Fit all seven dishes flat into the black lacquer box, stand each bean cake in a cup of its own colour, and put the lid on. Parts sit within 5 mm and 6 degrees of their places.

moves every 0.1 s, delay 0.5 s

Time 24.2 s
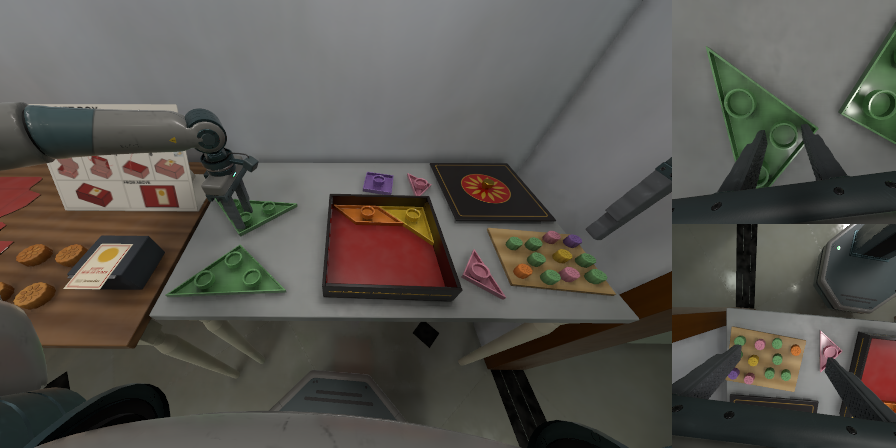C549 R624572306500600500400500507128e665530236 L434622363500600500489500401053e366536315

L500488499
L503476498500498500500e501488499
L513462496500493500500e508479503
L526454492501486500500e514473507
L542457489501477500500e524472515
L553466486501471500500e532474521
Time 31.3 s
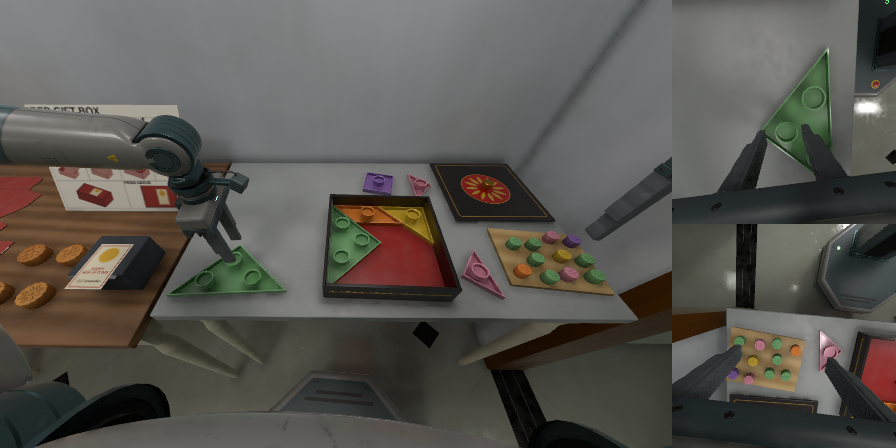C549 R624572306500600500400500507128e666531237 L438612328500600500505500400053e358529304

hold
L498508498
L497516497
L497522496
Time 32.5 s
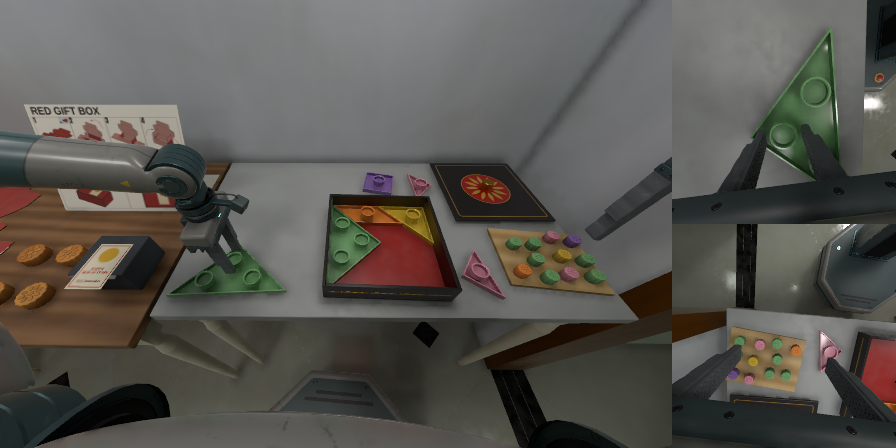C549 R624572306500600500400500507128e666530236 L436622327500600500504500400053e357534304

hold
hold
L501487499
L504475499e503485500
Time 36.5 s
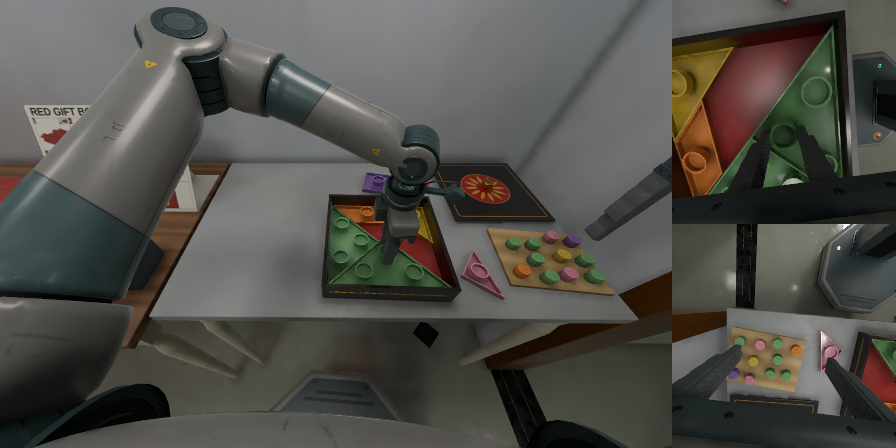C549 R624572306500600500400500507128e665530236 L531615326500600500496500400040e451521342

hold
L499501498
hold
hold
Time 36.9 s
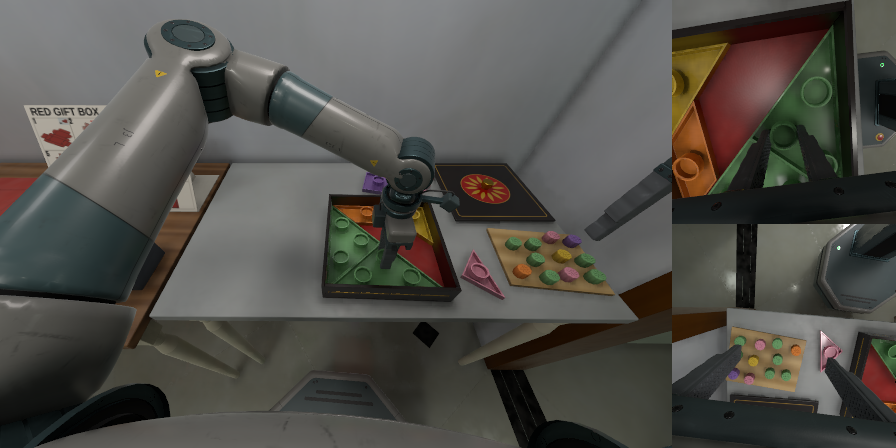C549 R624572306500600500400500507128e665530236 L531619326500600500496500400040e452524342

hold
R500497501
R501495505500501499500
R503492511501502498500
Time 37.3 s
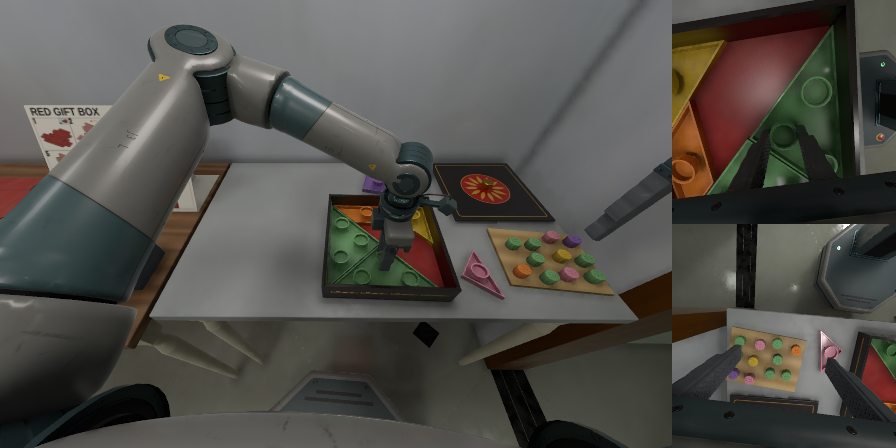C549 R624572306500600500400500507128e665530236 L530620326500600500496500400040e452525343

R505489517501502497500
R506486523501503496500e494482518
R507483529501503496500e492480524
R507481536502503495500e489476529
R505480543502503495500e487474534
R502480549503502494500e484474540
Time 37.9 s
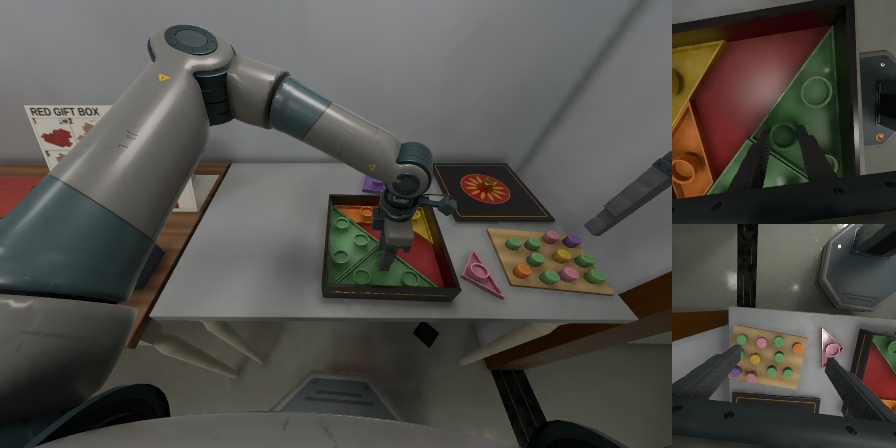C549 R625571308501600500400501509128e665529237 L530620326500600500496500400040e452525343

R498481555503502494500e481476546
R494483561503501495500e477478552
R488486566503501495500e473481558
R482490570503500496500e470486562
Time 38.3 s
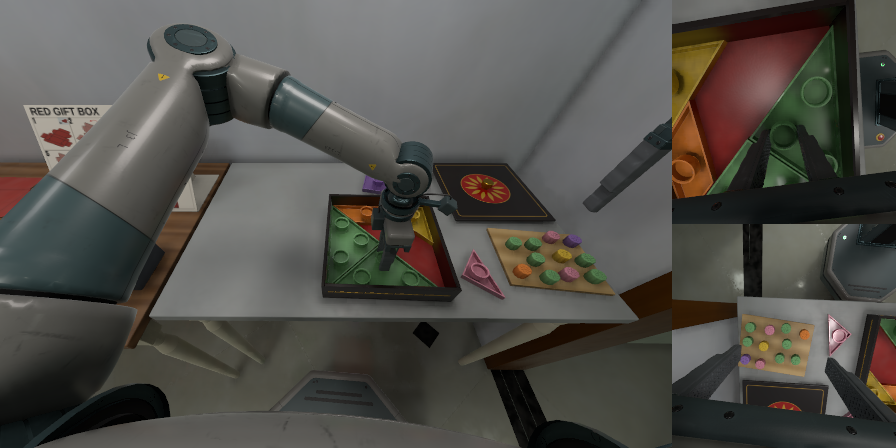C549 R628565320506600501401506512128e661520246 L530620326500600500496500400040e452525343

R475495572503499497500e467492566
R468502573503498498500e464499567
R462509573503498499500e461506568
R456516571502498500500e459514567
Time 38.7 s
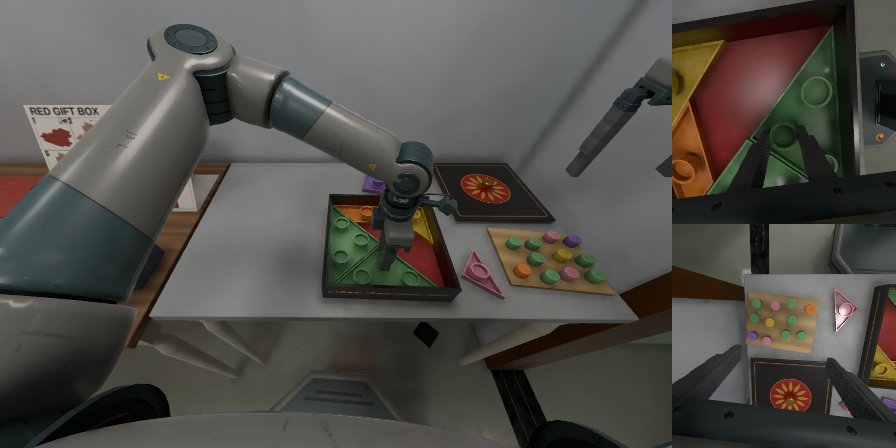C549 R627560336511599502402511514128e656513258 L530620326500600500496500400040e452524343

R452523568502497501500e457520566
R448529563501497503500e456525562
R446534557500497504500e456530557
R446538550500498505500e456533554
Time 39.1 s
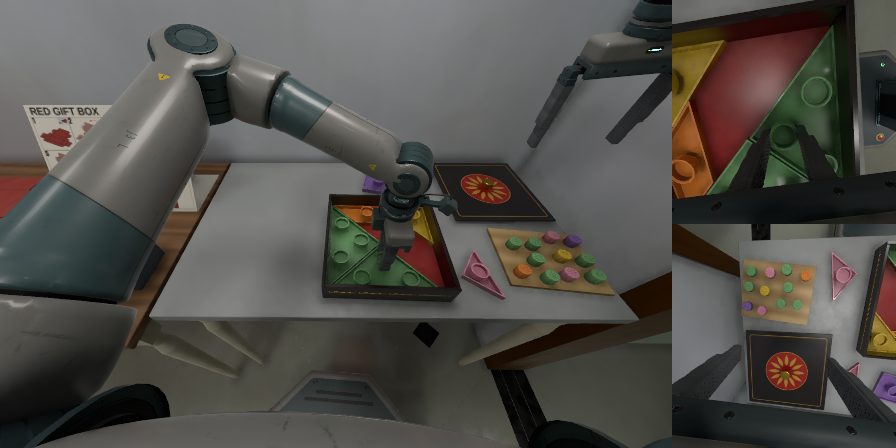C549 R620559360514599504402513514128e646509278 L530620326500600500496500400040e452524342

R447541543499498505500e458534546
R449542536499498505500e460536541
R453541529499498505500e463535536
R457538523498499505500e466533529
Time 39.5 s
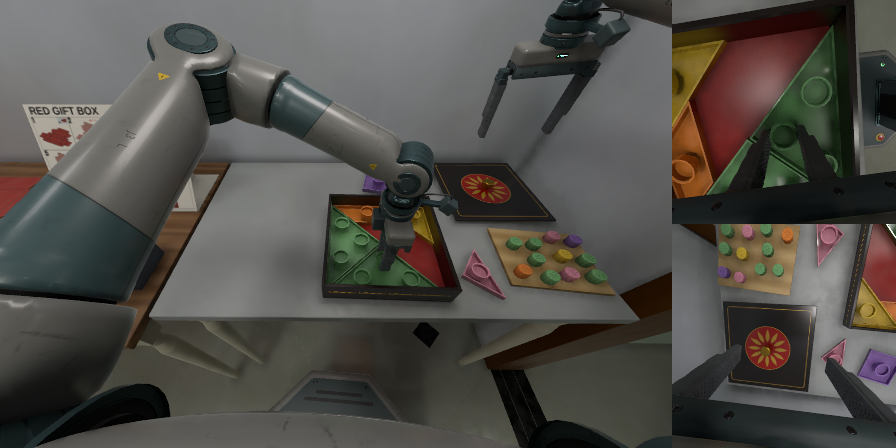C549 R603568384511599505401511511128e629516304 L530620325500600500496500400040e452524342

R463534517498499504500e469530525
R469529513498500504500e474524518
R476523509499500503500e479520515
R483515505e485515511
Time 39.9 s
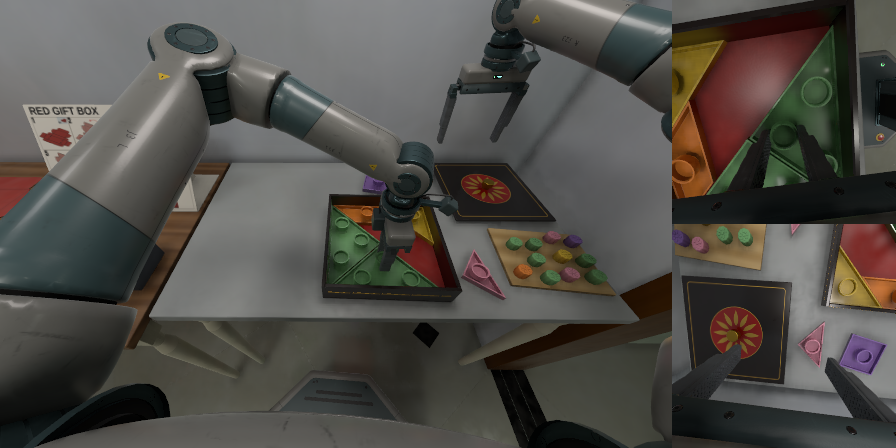C549 R587581397506600503400505508128e617527317 L530620325500600500496500400040e452524342

R490508502
hold
hold
hold
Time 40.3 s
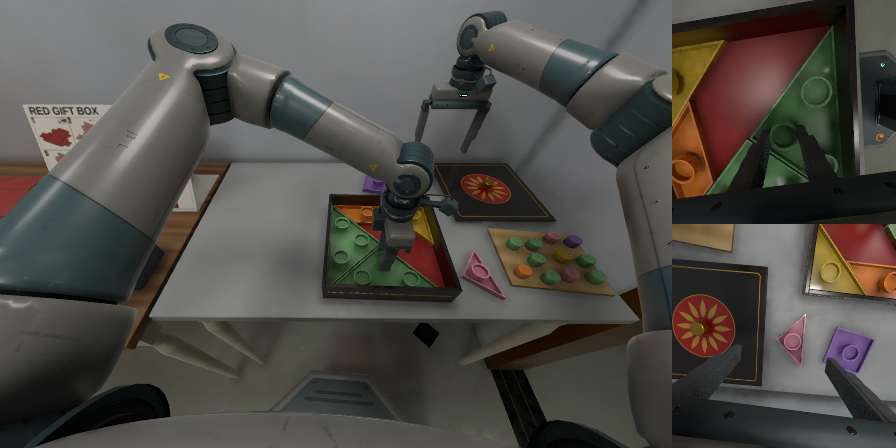C549 R577592402501600500400501508128e609535324 L531620325500600500496500400040e452524342

hold
hold
hold
R498498498
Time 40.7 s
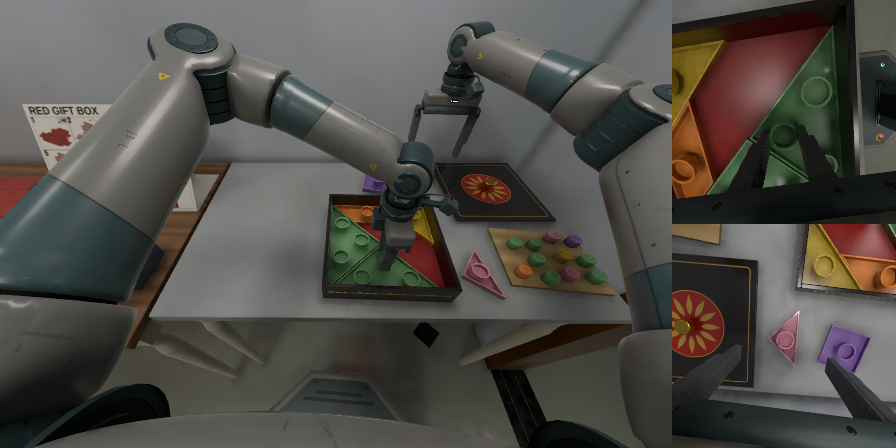C549 R574594403500600500400500508128e607537325 L531620325500600500496500400040e452524342

hold
R498497498
hold
R499498498
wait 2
L499498499
hold
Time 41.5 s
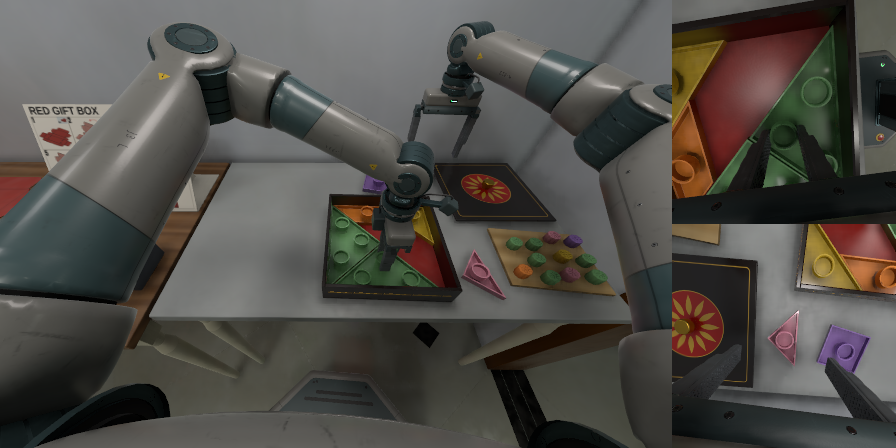C549 R574594403500600500400500508128e608537325 L531620325500600500496500400040e452524342

hold
hold
L499499499500500500510
L499499499500500500509
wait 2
R499500499500500500460 L499498499
R499508499500500500460 L498490499
R499520499500500500460 L497479500
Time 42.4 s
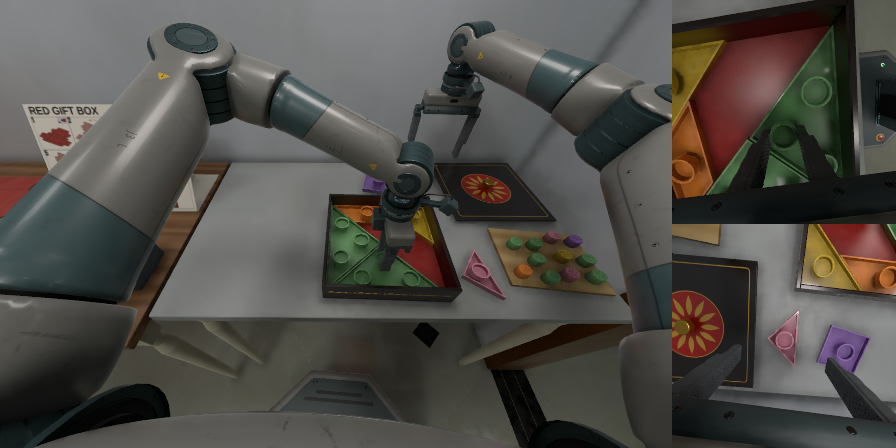C549 R574594403500600500400500508128e608537325 L530620325500600500496500400050e452524342

R499535499500500500464 L492463500
R499546498 L486451501
R499545499 L475446501
R498537498 L464447502
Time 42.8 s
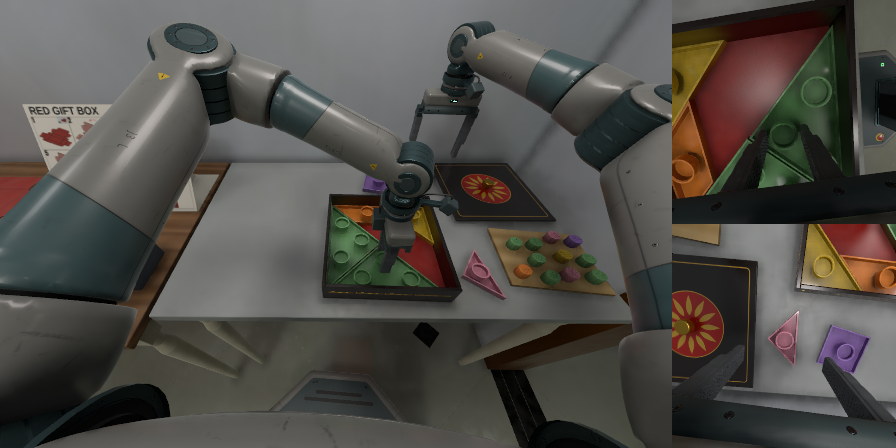C549 R574594403500600500400500508104e608537325 L530620325500600500496500400049e452524342

R498523499 L452455503e447475490
L444464504e440481489
L437476504e435489488
L434485504
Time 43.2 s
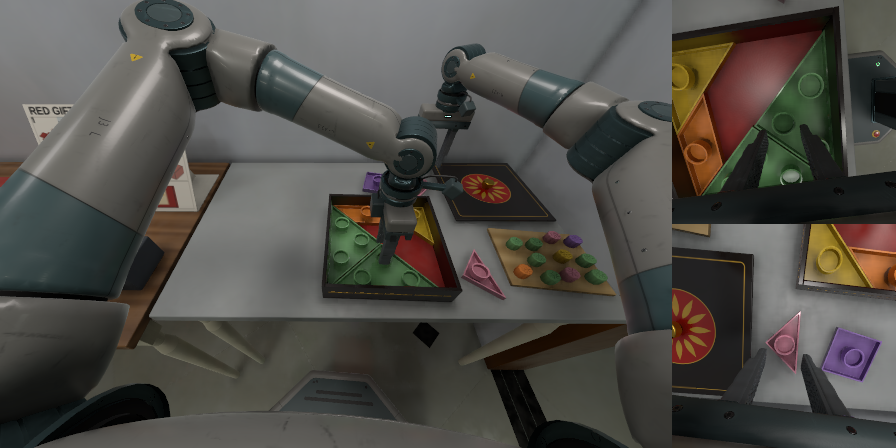C549 R574605403500600500400500508053e609542325 L528608326500600500496500400049e449519341

L432492505
L431496505
L431498505e431509479
L431499504e432511475
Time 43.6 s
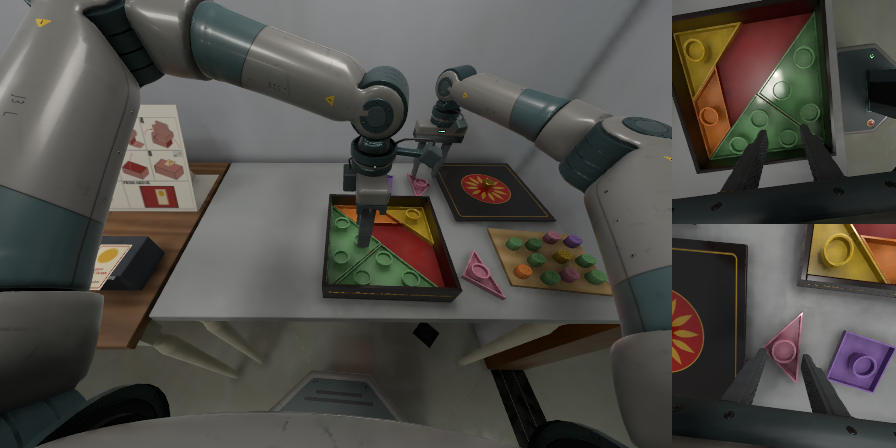C549 R574613403500600500400500508053e609547325 L510594327501600500496500400049e427509337

L431499504e433512471
R500499498 L431500504e435515468
L431500505e437517465
L432500505e438519462
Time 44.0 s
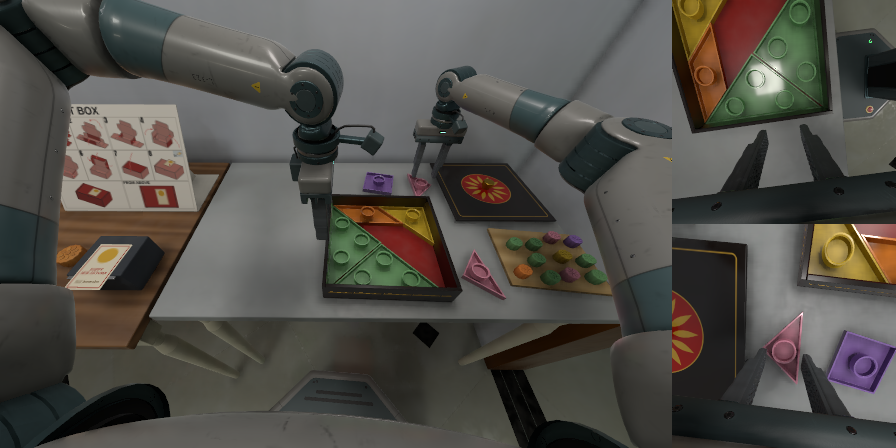C549 R574613403500600500400500508053e610547325 L489592330501600500496500400049e405510331

R500499499 L433499505e443519460
L435499504
L445499503
L457499502
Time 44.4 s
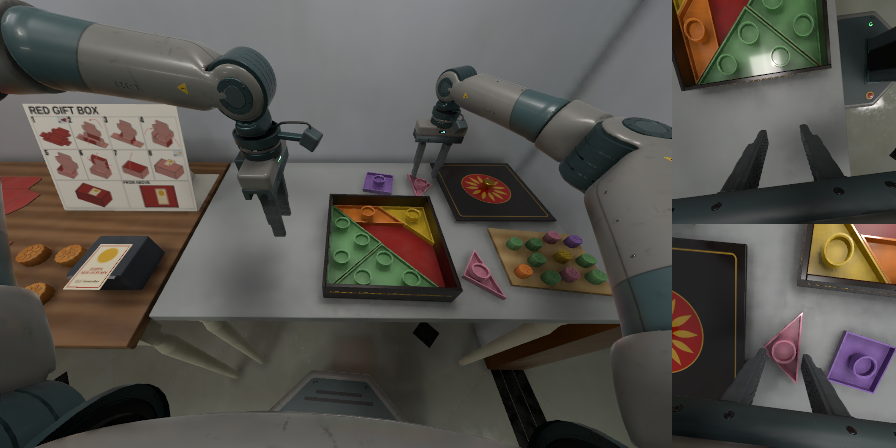C549 R574613403500600500400500508053e610547325 L467591332501600500496500400049e382514321

L474499501
hold
L496499500
hold
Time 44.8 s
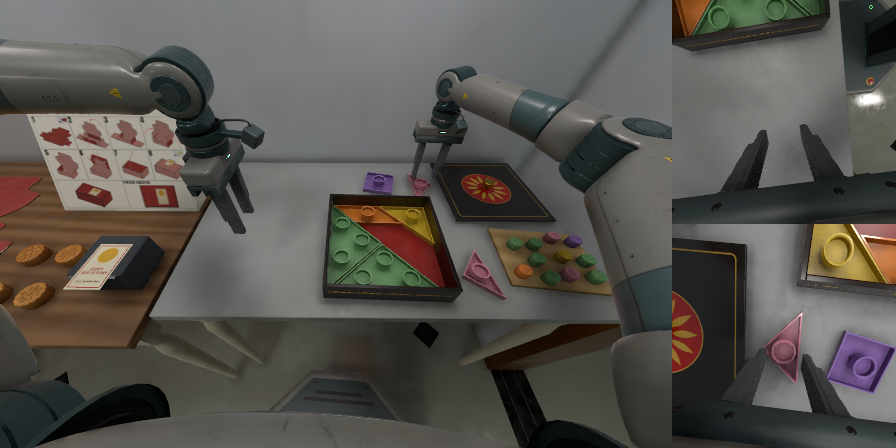C549 R574613403500600500400500508053e610547325 L448592333501600500496500400049e368519311

hold
hold
hold
hold
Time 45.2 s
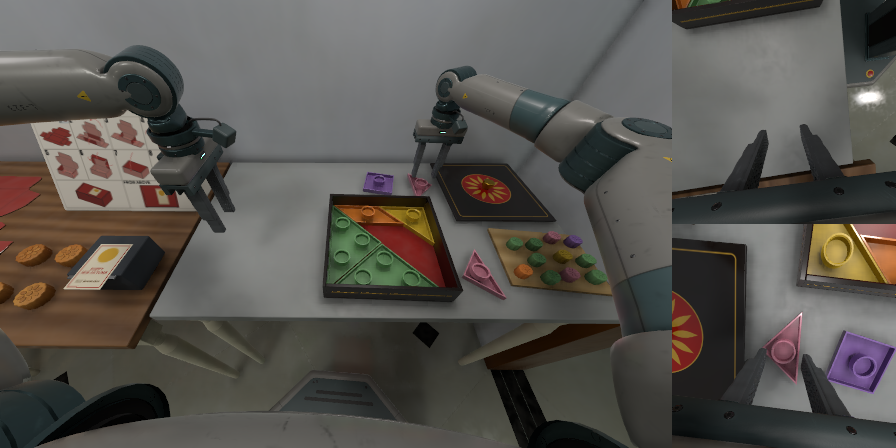C549 R574613403500600500400500508053e610547325 L439592334501600500496500400049e360523303

R501499499 L502499499
R502499499
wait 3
R500506498
R500512497
R500517497
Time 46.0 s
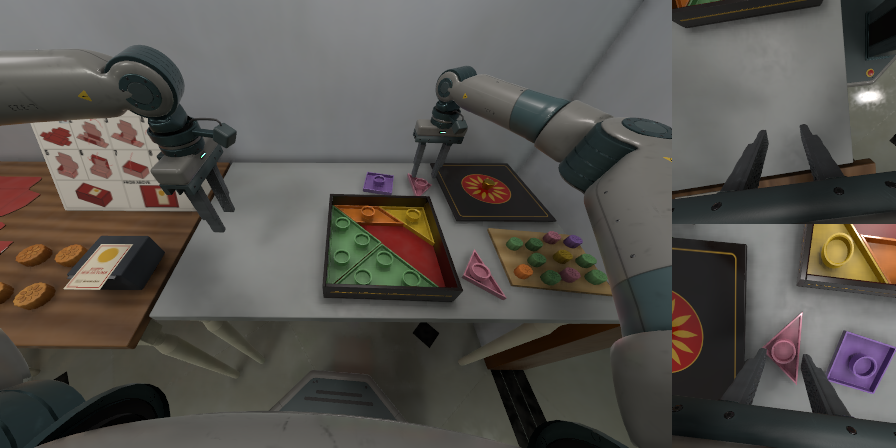C549 R574613403500600500400500508053e610547325 L439592334500600500496500400049e360523304

R500517498
R500516498
R500514498
R500510498
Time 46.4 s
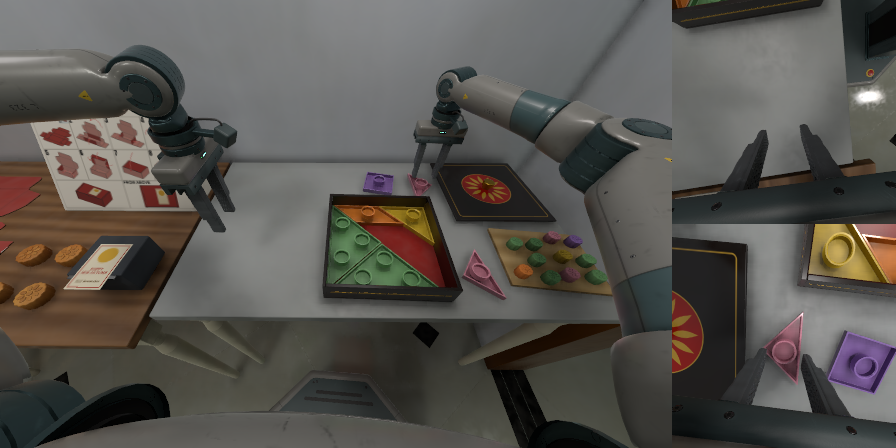C549 R575615403500600500400500508053e610548325 L439592334500600500496500400049e360523304

R500505499
hold
R500500499500500500472
R500499499
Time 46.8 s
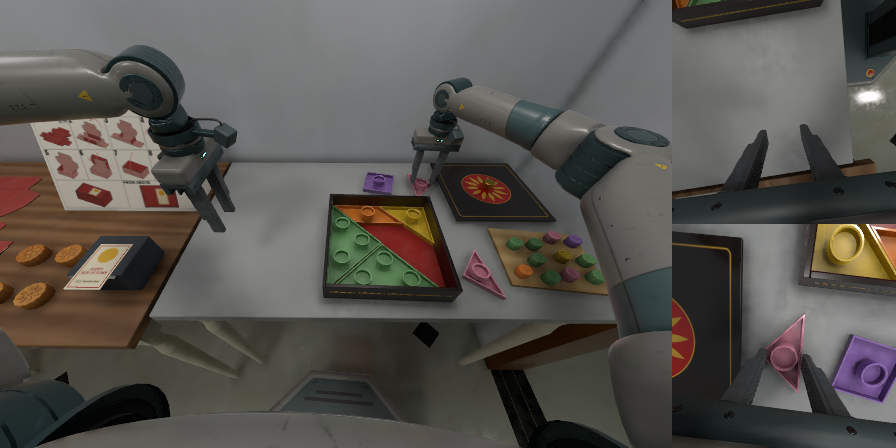C549 R574620402500600500400500508053e610551325 L439592334500600500496500400049e360523304

hold
hold
hold
hold
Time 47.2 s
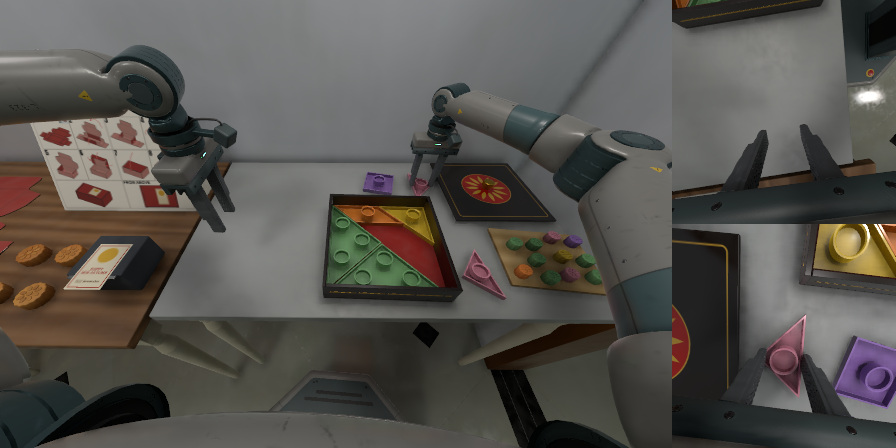C549 R574622402500600500400500508053e610552325 L439592334500600500496500400049e360523304

R500487499
R499475497500501501500
R494459491500506501500
R489450483500513500500
R480450471500524500500
R472456461499533500500
R467467454499539500500
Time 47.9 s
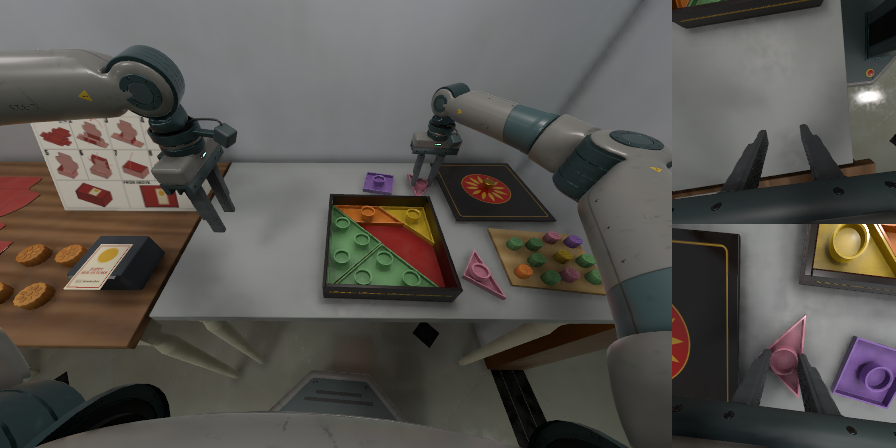C549 R574621402500600500400500508040e610551325 L439592334500600500496500400049e360523303

R464477450499543501500
R463486448499544501500e508489494
R462493446499545501500
R462496446499545501500
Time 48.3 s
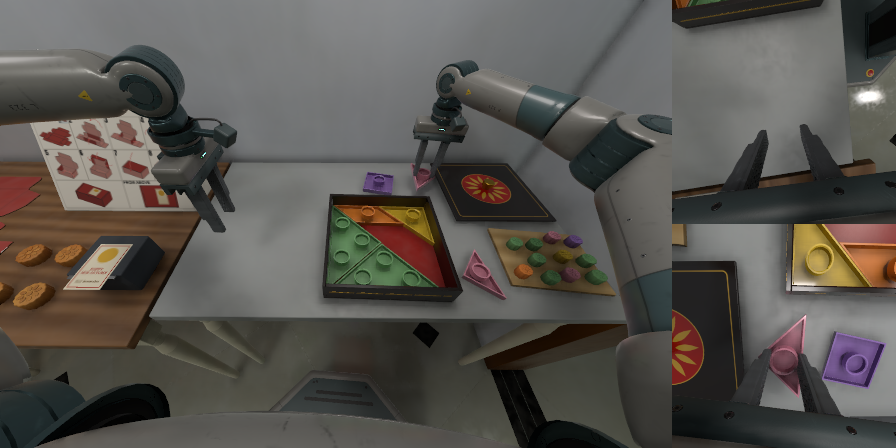C549 R571608398500600500402500520040e613545323 L439592334500600500496500400049e360523303

R461499446499546501500
R461501446499546501500
R461502447499545501500
R464504450499542501500
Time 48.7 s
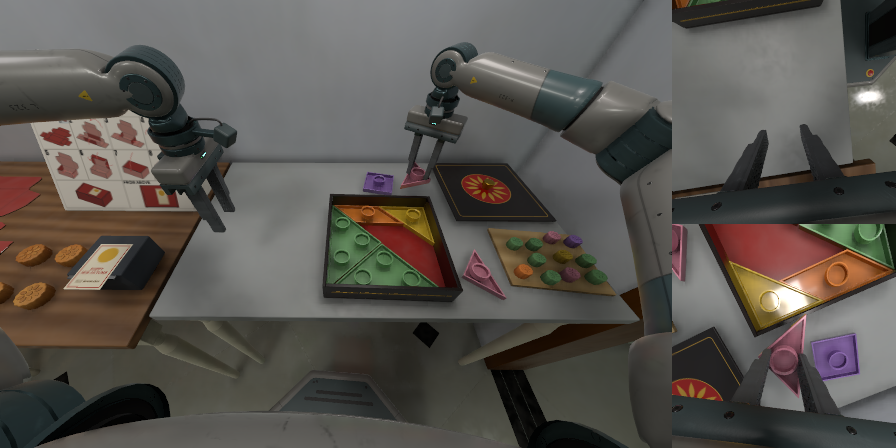C549 R558599382500600501425500566040e618539320 L439592334500600500496500400049e360523304

R468507455499538501500
R475511465499529500500
R482512476499521500500
R490510486
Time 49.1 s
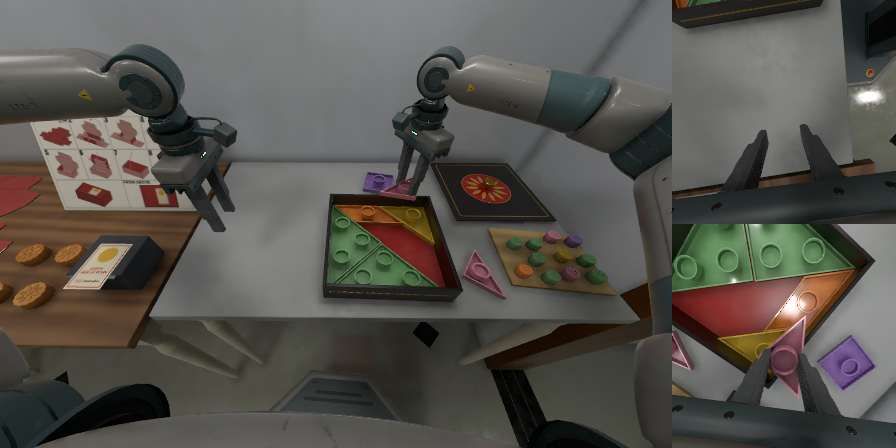C549 R547598367500600501461499592040e618537319 L439591334500600500496500400049e360523304

hold
R499501496500502501500
hold
hold
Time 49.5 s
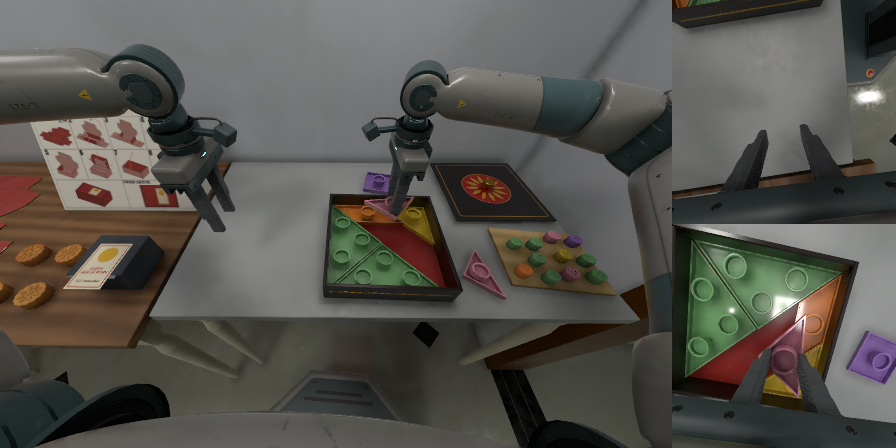C549 R536601352500600500506500600040e615537321 L439591334500600500496500400049e360523304

hold
R501508499
R501517499e498509502
R501526499e499513502
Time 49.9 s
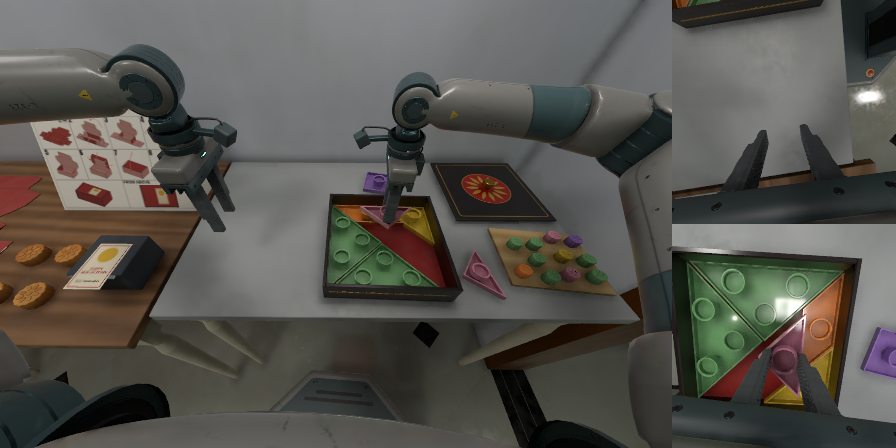C549 R534603349500600500513500599040e615537322 L439591334500600500496500400049e360523304

R501530499
R500528499
R500523498
R500517499
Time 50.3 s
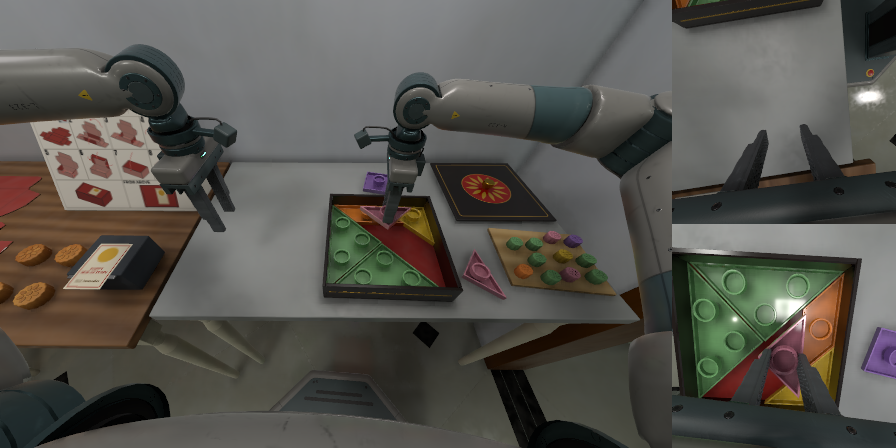C549 R534604349500600500513500599040e615539322 L439591334500600500496500400049e360523304

R499512500
R497509501
R496507501
R496506501
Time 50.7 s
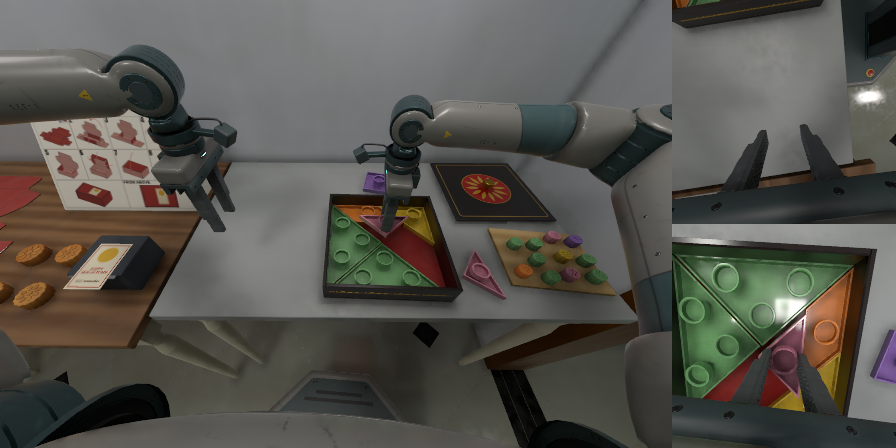C549 R534614349500600500513500599040e615544322 L439591334500600500496500400049e360523304

R498505501
R499503500
hold
hold
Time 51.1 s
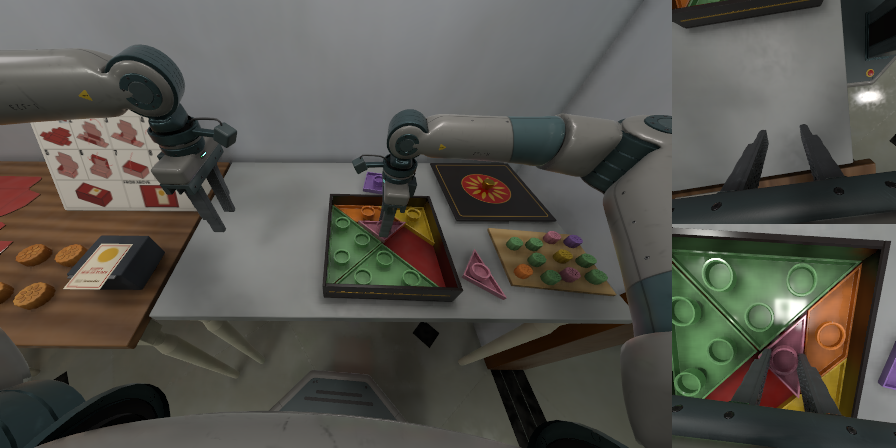C549 R533618350499600500513500599040e614546323 L439591334500600500496500400049e360523304

hold
hold
R500500499500500500510
R500500499500500500509
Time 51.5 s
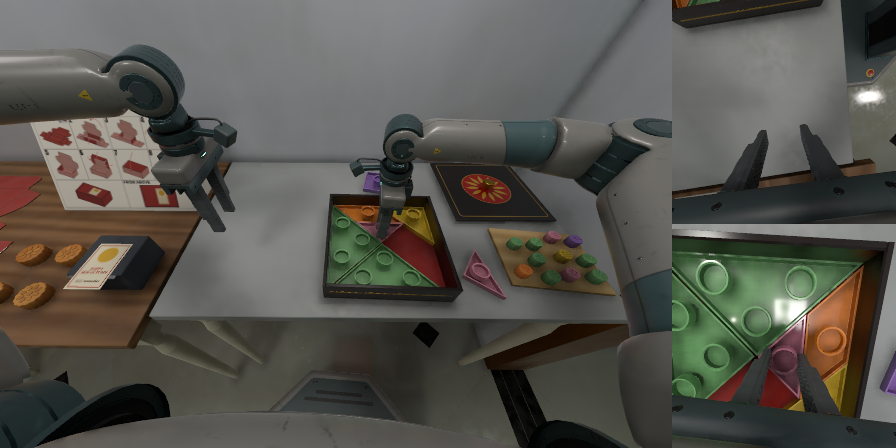C549 R533620350500600500513500599040e613547323 L439591334500600500496500400049e360523304

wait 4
R501494500
R501484501
R502472507
R503460516
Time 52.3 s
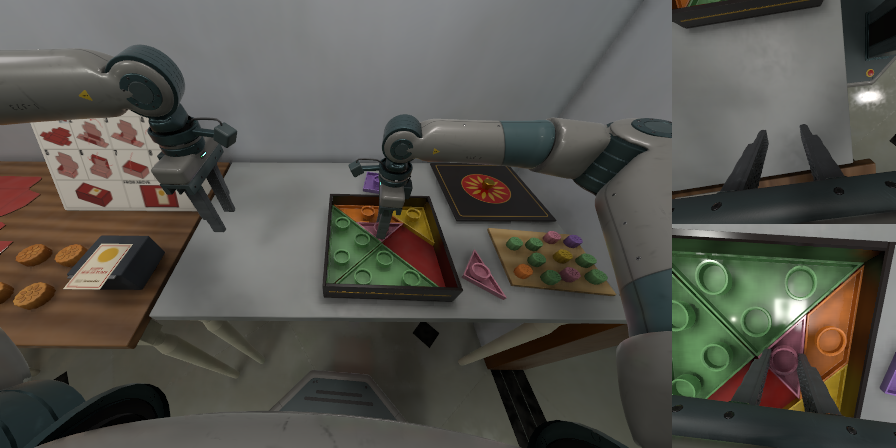C549 R532620350500600500513500599048e613547324 L439591334500600500496500400049e360523304

R504459530500500500504
R505464543
R506475554
R507485560e478493510
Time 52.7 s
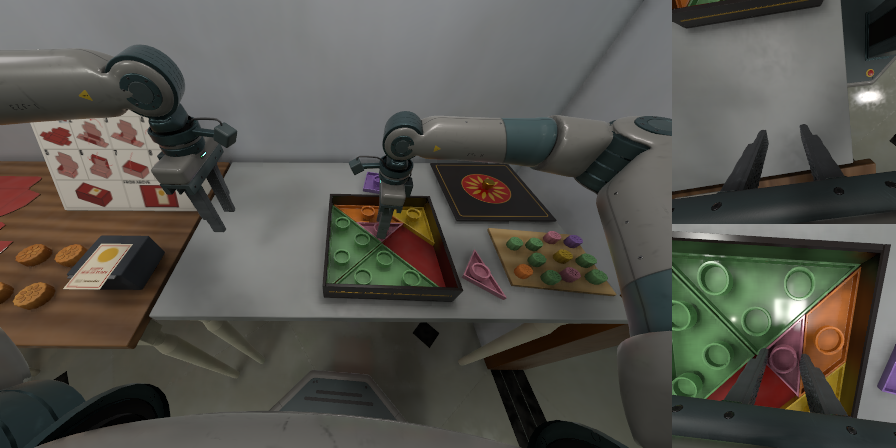C549 R533616351500600500513500599049e613545323 L439591334500600500496500400049e360523304

R508493563
R508498564
R508501564
R508504564
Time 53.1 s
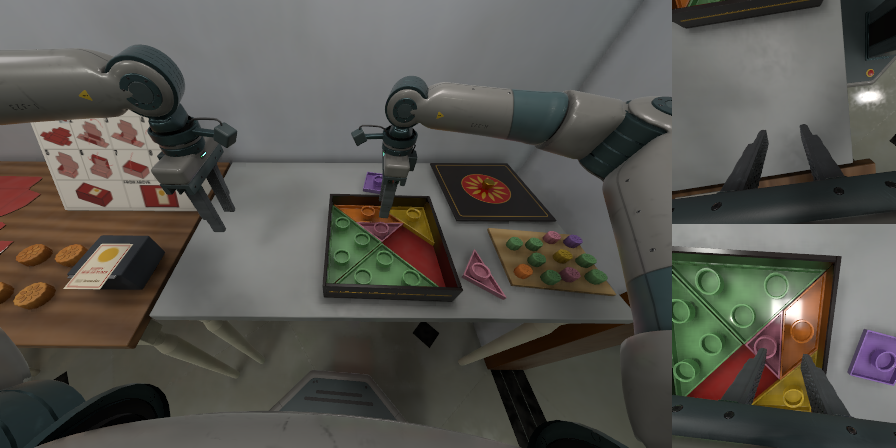C549 R534606361500600499513501599053e611540324 L439591334500600500496500400049e360523304

R508510562
R508517559
R507523548
R505526532
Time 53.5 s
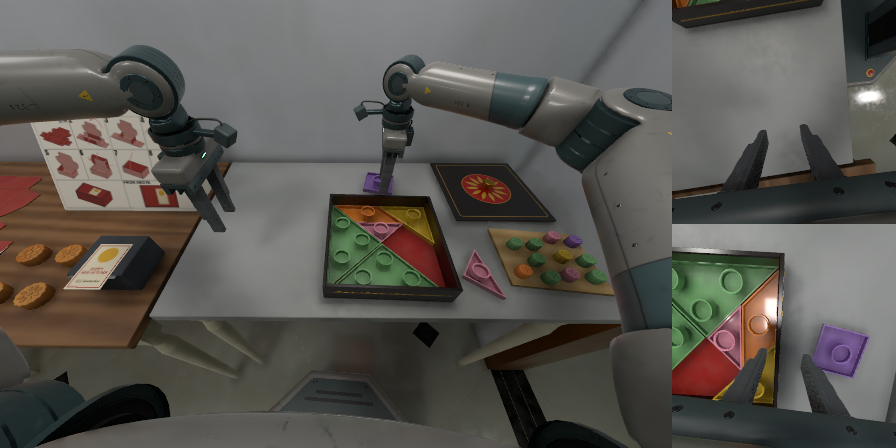C549 R536603381500600499513501599053e603539327 L439592334500600500496500400049e360523304

R504522517
R503514507
hold
hold
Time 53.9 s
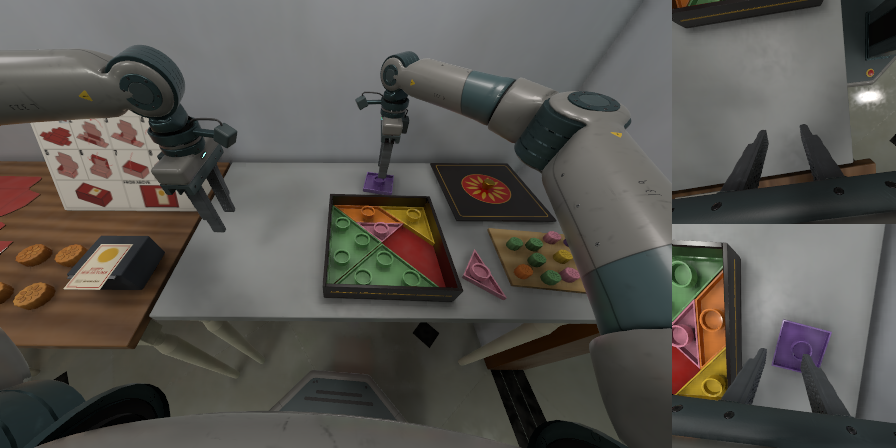C549 R538607401499600498513502599053e591541332 L439592334500600500496500400049e360523304

hold
hold
R501505498
R501511497
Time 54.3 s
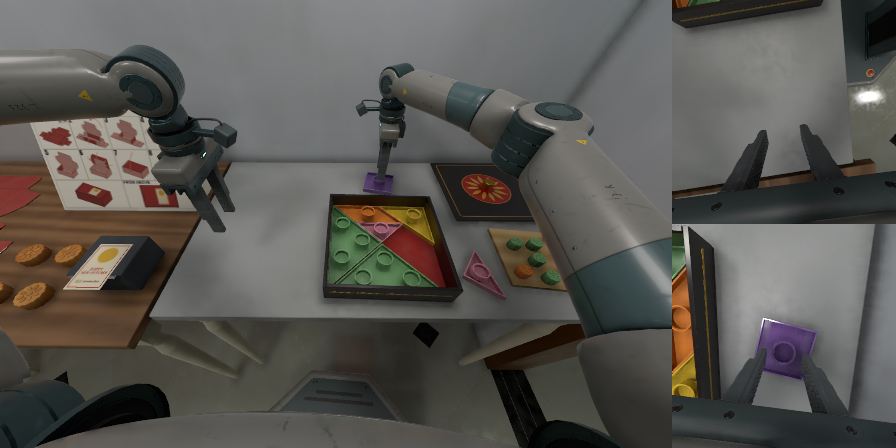C549 R539613407500600499513501599053e584546334 L439592334500600500496500400049e360523303

R501516497
R501517497
R500516498
R500514498
